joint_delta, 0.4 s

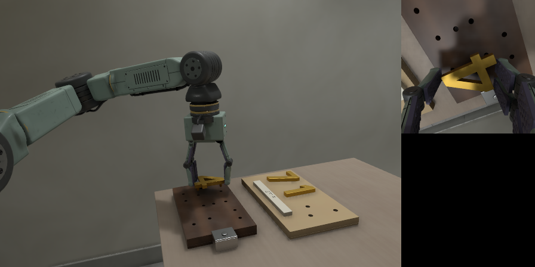R joints -68 99 79 116 77 95 73, 649 66 58, 0 -1 -100, -84 54 0, 67. Torso joints 561. Camera 452 -486 320, 30 92 -26, 94 -33 -8

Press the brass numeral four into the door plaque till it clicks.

R498496505503506497504491
